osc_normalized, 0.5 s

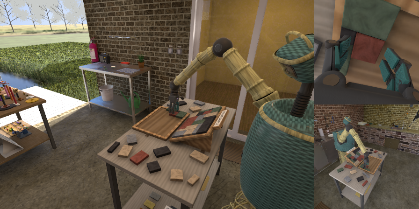R 799 -394 59, 0 0 -100, -3 100 0, 75. Base. Camera 192 806 756, 49 -76 -43, -84 -54 -1

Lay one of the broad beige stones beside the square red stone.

[-0.180, -0.299, 0.088, 0.000, -0.001, 0.405, -0.41, 0.000, 0.000, 0.000]
